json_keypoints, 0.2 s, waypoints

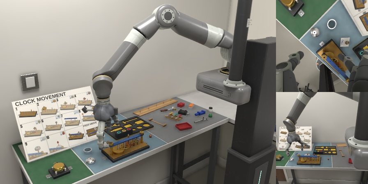R 296 598 985, 0 -1 -100, 74 -68 1, 113, tips 0 -73 176, 30 125 157, 0 64 178, -30 125 157. Camera -691 1082 1599, 78 -53 -34, -56 -83 0
{"arm": {"points": [295.4, 598.8, 1104.7, 246.5, 643.2, 984.3, 344.8, 553.2, 985.0], "thumb": [0.0, -72.6, 176.3], "index": [30.3, 124.9, 156.8], "middle": [0.0, 64.0, 178.1], "ring": [-30.3, 124.5, 156.8]}}

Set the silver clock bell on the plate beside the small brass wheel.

{"arm": {"points": [296.6, 607.5, 1102.4, 249.5, 639.9, 981.8, 346.4, 574.5, 983.0], "thumb": [0.0, -65.6, 176.3], "index": [30.3, 124.8, 156.4], "middle": [0.0, 52.0, 178.1], "ring": [-30.3, 124.6, 156.7]}}
